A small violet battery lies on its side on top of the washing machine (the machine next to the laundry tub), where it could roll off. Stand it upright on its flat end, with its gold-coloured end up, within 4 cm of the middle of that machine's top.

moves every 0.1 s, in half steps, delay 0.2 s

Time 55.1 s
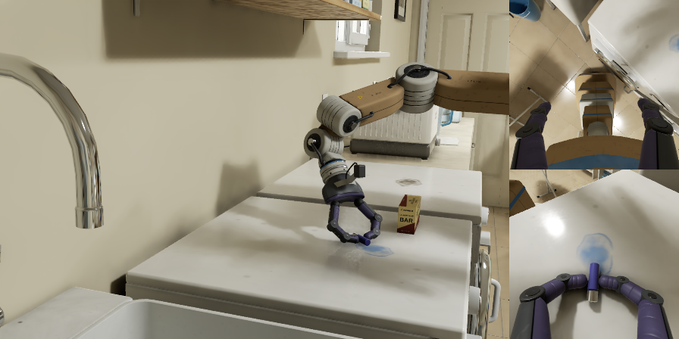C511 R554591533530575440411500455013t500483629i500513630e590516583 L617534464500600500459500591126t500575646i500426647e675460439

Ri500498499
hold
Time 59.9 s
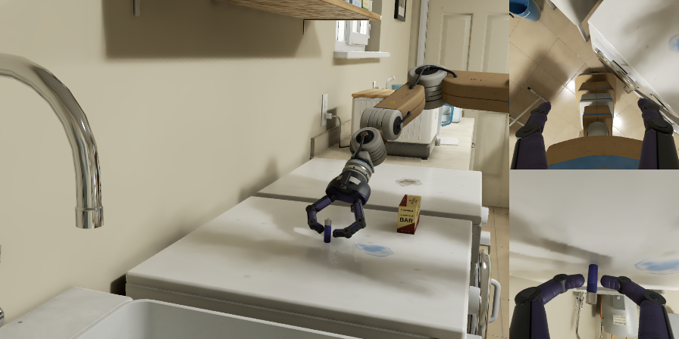C511 R536588533457567439583503444026t500477630i500519630e605516610 L617534464500600500459500591126t500575646i500426647e675460439

hold
hold
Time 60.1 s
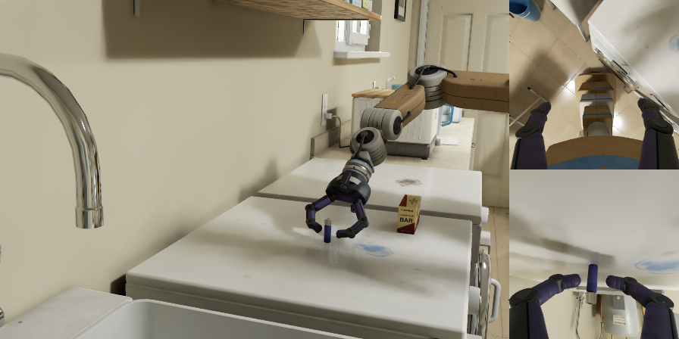C511 R537588533457567439583503444033t500474630i500524630e605516610 L617534463500600500459500591126t500575646i500426647e675460439

R506492504
R513484513
R517468520
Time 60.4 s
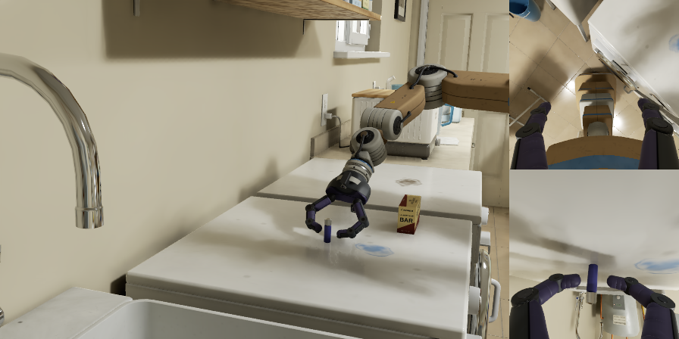C511 R537588533457567439583503444034t500474630i500525630e605516610 L617534463500600500459500591126t500575646i500426647e675460439

R518452523
R518442521
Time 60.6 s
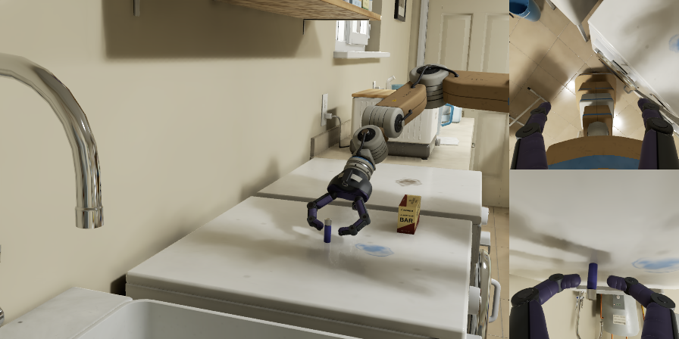C511 R538586534457567439583503444034t500474630i500525630e606516611 L617534463500600500459500591126t500575646i500426647e675460439

R517438518
R515434514
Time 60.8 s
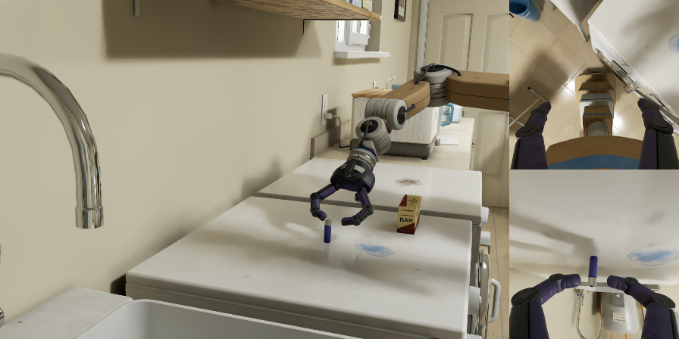C511 R539581537457567439583503444034t500474630i500525630e609516614 L617534464500600500459500591126t500575646i500426647e675460439

R512432511500500500500
R509438508
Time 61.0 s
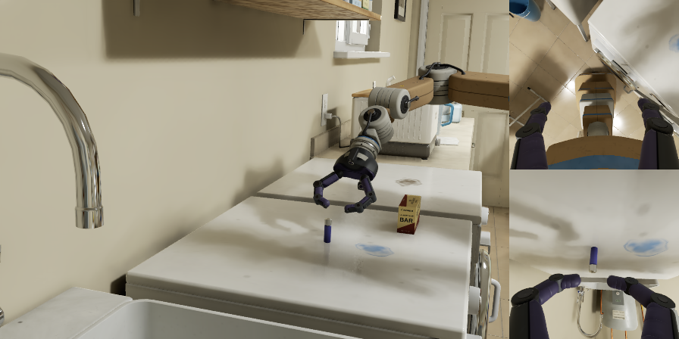C511 R541575539456567439583503444034t500474630i500525630e612515617 L617534463500600500459500591126t500575646i500426647e675460439

R506450504
R505464503
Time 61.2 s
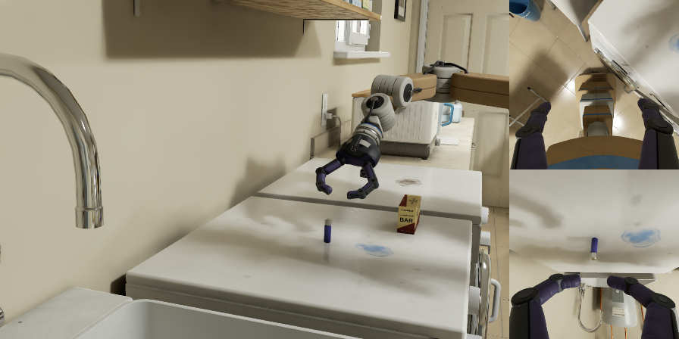C511 R542569540456566439583503444034t500474630i500525630e614515619 L617534463500600500459500591126t500575646i500426647e675460439

hold
hold
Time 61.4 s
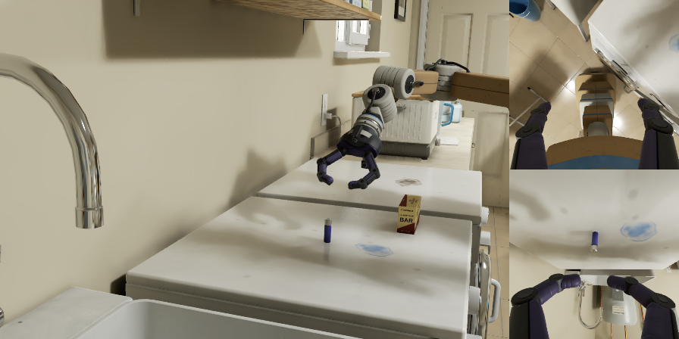C511 R542563541456566439583503444034t500474630i500525630e615514619 L617534464500600500459500591126t500575646i500426647e675460439

hold
hold
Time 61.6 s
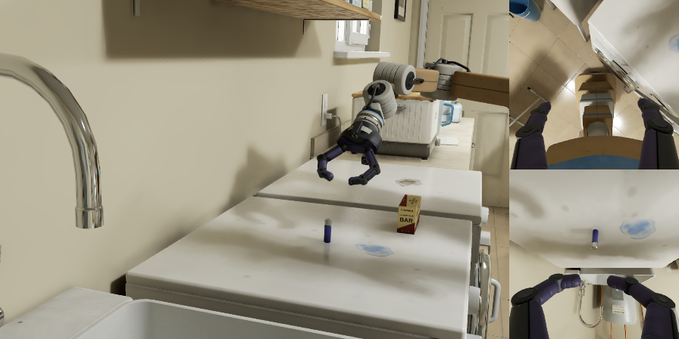C511 R542562541457567439583503444034t500474630i500525630e615513619 L617534464500600500459500591126t500575646i500426647e675460439

hold
R503496497
hold
R503496497
hold
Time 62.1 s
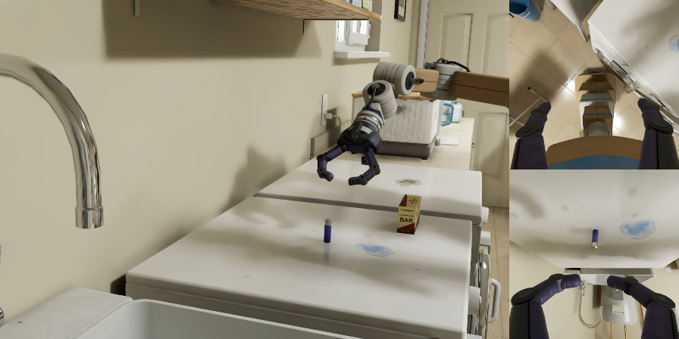C511 R542562541457567439583503444034t500474630i500525630e615513619 L617534464500600500459500591126t500575646i500426647e675460439

hold
hold
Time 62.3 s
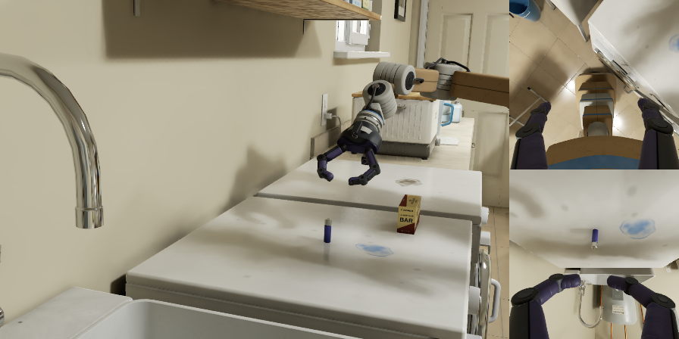C511 R542562541457567439583503444034t500474630i500525630e615513619 L617534463500600500459500591126t500575646i500426647e675460439

hold
hold
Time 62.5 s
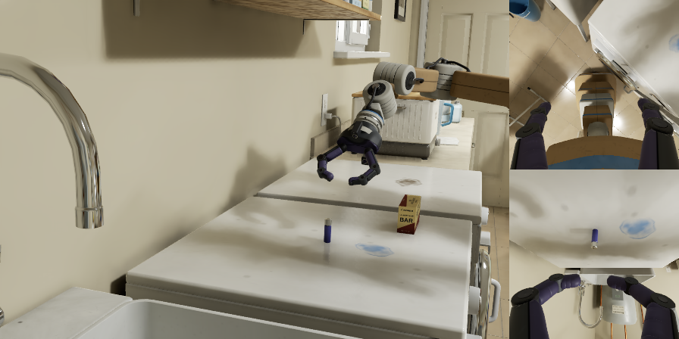C511 R542562540457567439583503444034t500474630i500525630e615513619 L617534463500600500459500591126t500575646i500426647e675460439

hold
hold
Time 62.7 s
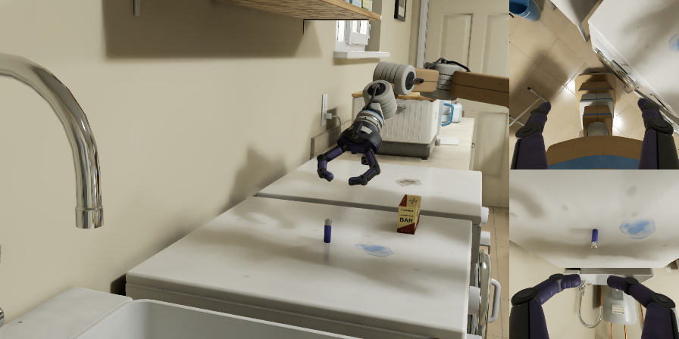C511 R542562540457567439583503444034t500474630i500525630e615513619 L617534463500600500459500591126t500575646i500426647e675460439

hold
hold
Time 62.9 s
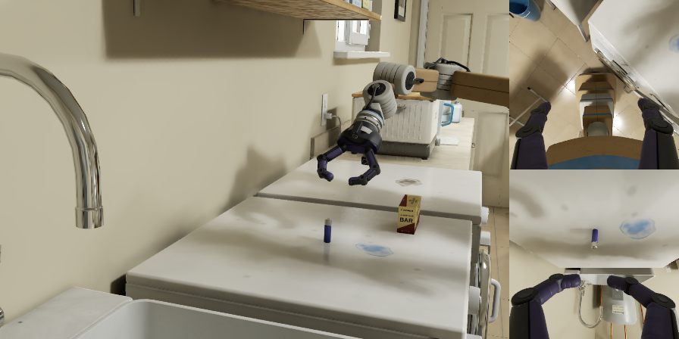C511 R542562540457567439583503444034t500474630i500525630e615513619 L617534463500600500459500591126t500575646i500426647e675460439

done
